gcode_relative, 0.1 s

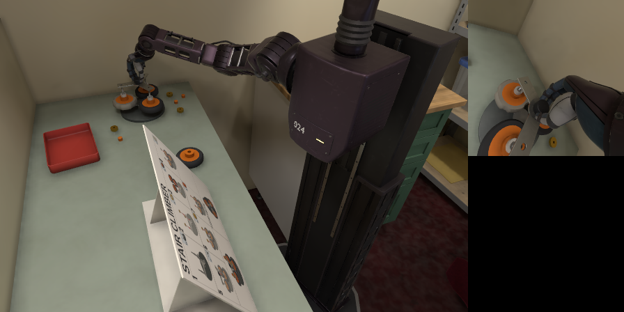R 210 -738 136, 0 0 -100, 20 -98 0, 20, tips 12 23 104, 20 56 105, 5 55 105, -8 34 50, -18 33 45. Base. Camera 629 371 746, -47 -60 -65, -80 61 2

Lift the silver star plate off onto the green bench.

G91 G1 X0.0 Y0.0 Z0.0 A0.0 B0.0 C0.0 S5.5
